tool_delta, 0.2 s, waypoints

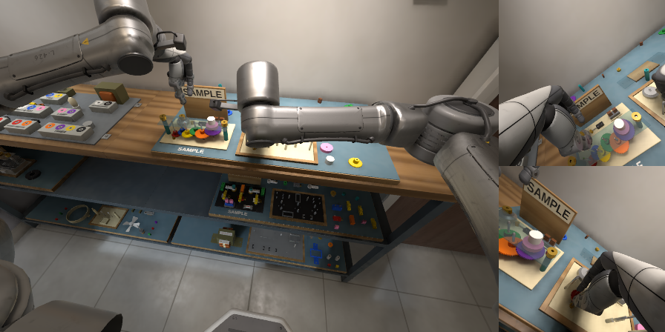R 17 381 462, 0 100 0, 16 0 99, 1, tips 16 38 135, 17 62 136, 7 49 68, -11 46 60. L -170 277 516, 0 100 0, -18 0 -98, 15, tips 15 -29 134, 16 -72 135, 7 -47 80, -11 -44 71. Base. Camera 1297, 0 74 68, 100 0 0

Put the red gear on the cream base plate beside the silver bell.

R500500507500500499503t499497500i499502500m500499500r500500500 L501499501501500500499t500500500i500500500m500500500r500500500 B500501500
